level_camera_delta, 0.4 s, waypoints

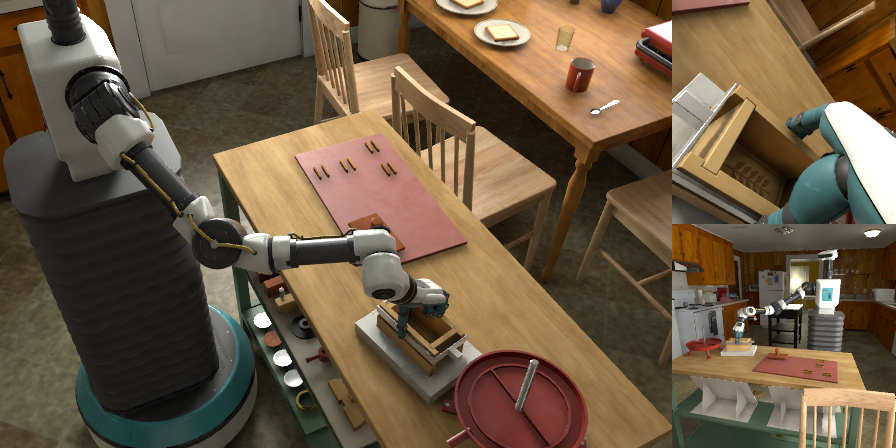R 185 1148 900, 11 99 -13, 78 -1 62, 93, tips 15 -6 124, 24 102 125, 7 100 126, -10 42 56, -22 42 51. Base. Camera 1244, 0 69 72, 100 -1 0

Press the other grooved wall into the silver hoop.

R500509500500500500485t500509501i500495501m500495500r500500500l501499500 B500500499
